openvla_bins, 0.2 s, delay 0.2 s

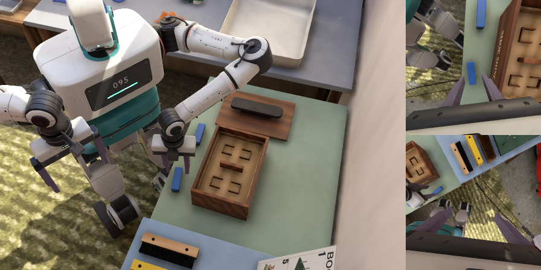R -316 96 983, 2 58 81, -80 50 -34, 128. L -84 113 1272, 2 58 82, 100 5 -6, 52. Base. Camera 1190, -2 -58 -81

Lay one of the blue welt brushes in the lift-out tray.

128 128 128 128 128 128 255 127 132 134 128 128 128 104 128 128 128
